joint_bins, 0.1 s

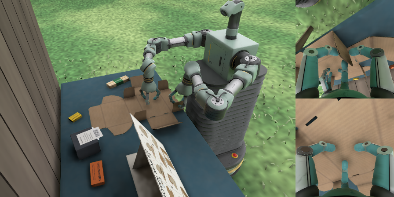R joints 88 13 -91 81 -126 107 95, 537 -19 18, 0 0 -100, -50 87 0, 53, tips 0 -34 135, 30 17 135, -30 17 135. L joints 81 34 -79 137 -156 129 141, 408 123 50, 31 0 -95, 1 100 0, 27, tips 0 21 133, 19 -11 133, -20 -11 133. Torso joints 252. Base. Camera 866 1004 853, -24 -76 -61, -95 32 -3

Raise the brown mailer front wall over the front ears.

127 128 128 127 127 127 128 96 128 127 129 128 128 128 128 128 128 128 128 128 128 128 128 128 34 128 127 128 127 129 128 129 129 128 128 128 128 128
